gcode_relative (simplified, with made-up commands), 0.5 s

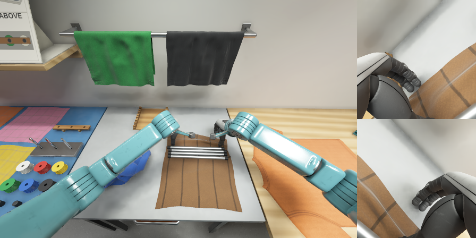R 568 -183 781, 0 0 -100, 100 -1 0, 58, tips 15 10 124, 21 83 125, 4 83 126. L 574 23 781, 0 0 -100, -100 1 0, 58, tips 15 -11 124, 21 -83 126, 4 -84 125. Base. Head 0 45. Camera 181 0 1289, 71 0 -71, 0 -100 0

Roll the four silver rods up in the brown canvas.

T1 G91 G1 X-6.5 Y-0.4 Z-0.9 A0.0 B0.0 C0.0 S58.8
T2 G91 G1 X-5.7 Y0.3 Z-0.1 A0.0 B0.0 C0.0 S58.1
